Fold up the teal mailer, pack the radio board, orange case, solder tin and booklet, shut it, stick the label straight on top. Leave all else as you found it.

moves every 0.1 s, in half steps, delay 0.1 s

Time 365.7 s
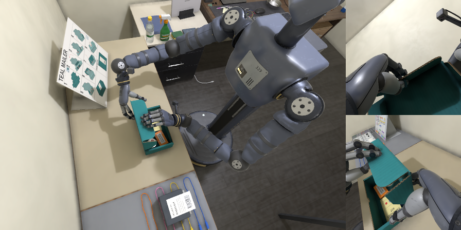C563 R477698350569568475455513412096t515490624i521602625m504604625r488604622l472602603e517672431 L486680327404513474513599503000t513459623i521446625m504446625r489447620l473446608e594686286

Lt500467482i500517493m501509497r500508495l500501500
Ri500494502 L499510494
L501502494503500492500
Ri500497501 L503492496506502485500
Ri500499500 L501484496507502479500t502468482i503517493m500510495r500508496
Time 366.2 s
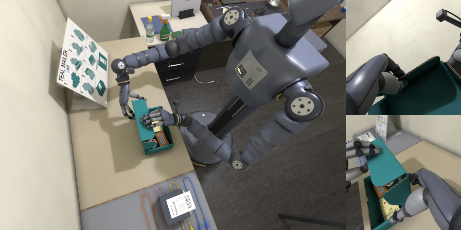C563 R477698350569568475455513412096t515490624i522598627m504604625r488604622l472602603e517672431 L486679328405517475516599503000t511458623i516446625m505445626r489446620l473447609e594686285

Ri500501500 L497478495508500475500
Ri500502500 L493476493508500473500
Ri500503499 L491478494508500475500t502472486i502515494m501508496r501508496
Ri499502499 L494484497504500485500t501488495i501506498m501503498r500503498
Ri499502500 Lt500501500i500499500m500499500r500499500l500501500
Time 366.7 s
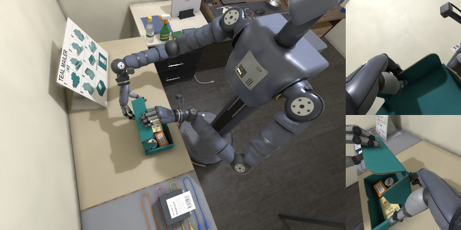C563 R477698350569568475456513411096t515490624i521602625m504604625r488604622l472602603e517672431 L485674327411540478539591509000t511458623i518446626m504446626r489446620l473445609e595685282

Lt500502500i499498500m500498500r500498500l500499500
Ri500501500 Lt500503500i499497500m500496500r500497500l499498500
Lt500503500i499496500m500495500r500496500l499498500
L500500500t501508501i501493500m500493500r500492501l499493500
Lt503507501r500495501l501492499
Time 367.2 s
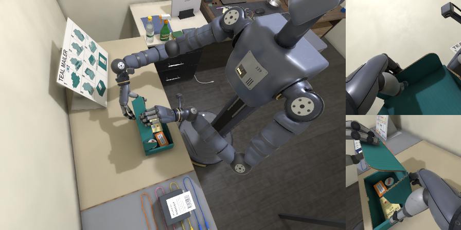C563 R478698350569568475456513411096t515490624i521603625m504604625r488604622l472602603e517672431 L485674327411540478539592510006t511463623i517442626m504441626r488442620l472443609e595685282

Li503497500r499497501l500493500
Li503499500r499499501l500497500
Lt501501500
L506496503
L512490504
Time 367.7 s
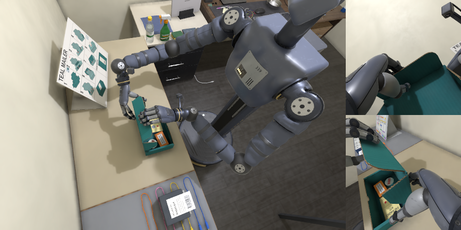C563 R477698350569568475456513411096t515490624i521603625m504604625r488604622l472602603e517672431 L485674327411540478539592510017t514469624i521437626m504437626r487437622l472435609e595685282

L514488504e501496494
L514486504
L510490502
L504498501
hold
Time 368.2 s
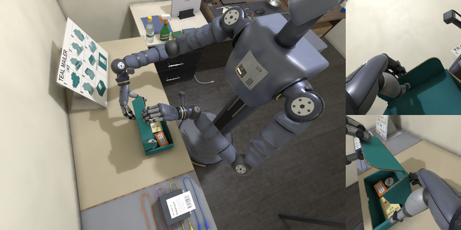C563 R477698350569568475456513411096t515490624i521603625m504604625r488604622l472602603e517672431 L488671328411540478539592510017t514469624i521437626m504437626r487437622l472435609e596685281

hold
Lt501496501i500506500m500506500r500505500l500505500
L500500500
Lt501495500i500506499m500506499r500505500l500506500
Lt500494499i500507499m500506499r500506500l500506500
Lt500494500i500506500m500506500r500505500l500506500
Lt500495500r500506500l500505500
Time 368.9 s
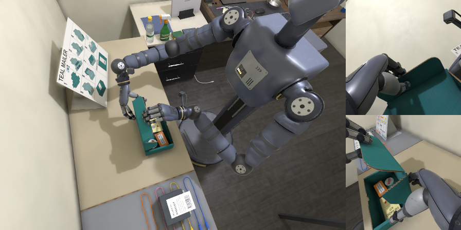C563 R478698350569568475456513411096t515490624i521603625m504604625r488604622l472602603e517672431 L488671328411540478539592510005t515464625i521444625m504444625r487443622l472442609e596685281

Lt501494498i500503498m500501499r500505500l500505500
L500502498t502479491i499510495m500503497l501502499
L504512501499500508500t504466482i499516491m500507495r501505498l502503499
L508520503497500516500t505464479i499518491m500508495r501507497
L508526503497500516500t505465480i499520490m501510495l501502499
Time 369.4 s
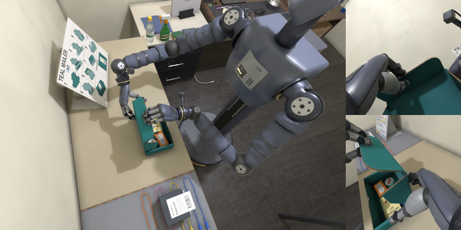C563 R477698350569568475456513411096t515490624i521603625m504604625r488604622l472602603e517672431 L489672328410537478535593509000t515460624i521447625m504447624r487448622l472446609e597686282

L506528501498500514500
L504530501498500510500l500501500
L502532500499500508500m500509496r502508496l499500500
L498532498
L496534497502500502500t503473487i500515494m500507497r501506498l500501500
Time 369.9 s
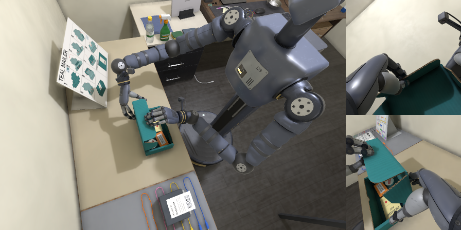C563 R478698350569568475456513411096t515490624i521604625m504604625r488604622l472602603e517672431 L490678328406526477525597506000t515460624i520448624m505448624r487448622l473448609e599687283

L500532500502496498500t501490497i500505498m501503499r500502500l501500500
L502532500503494494500t500501500i500499500m501500500r500499500l501499500
L500534500503496492500t500501499i499499499m501500499r500499499l500497500
L496532497503498494500t500499499i500502499m500503498r500502499l500499500
L496526497t500498499i500502499m500504498r501502499l500498500
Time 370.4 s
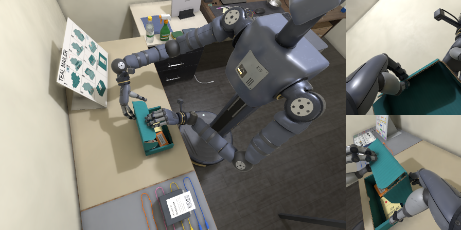C563 R478698350569568475456513411096t515490624i521604625m504604625r488604622l472602603e517672431 L491683329407524474523597506008t515465625i520443626m505441626r486443623l473446609e600689286

L498524498t500501499i500498499m500500498r501497498l500493500
L500522498t501510499i500487499m500491499r500486497l500483500
L498520498t501513499i500484499m499489498r501487498l500484501
L498512498i501485499m498491498r502488499l499488500
Lt500504500i501491499r501496500l500495500
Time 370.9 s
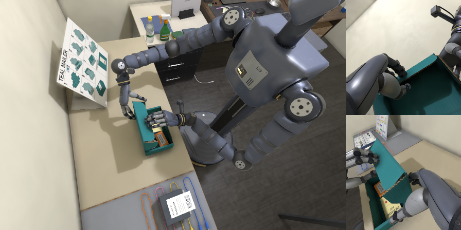C563 R478698350569568475456513411096t515490624i521604625m504604625r488604622l472602603e517672431 L491687329407525474524597507034t515476624i520429625m505426626r487430621l473430609e600690287

Lm499500498
Li501500501m499503499r500502500
Li500505501
Li500506501m500505500
Lm500505500r500503500
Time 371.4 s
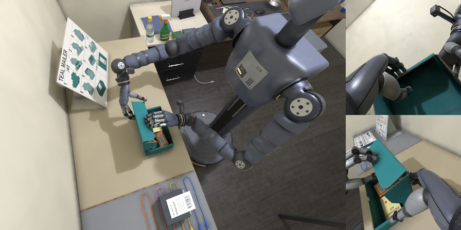C563 R478698350569568475456513411096t515490624i521604625m504604625r488604622l472602603e517672431 L491687329407525474524597507039t515478624i521424625m503424624r487427621l473427609e600690287

Li500505500m501506500
Lr500502500
Li500505500m501506500
hold
Lm500506500r500499500
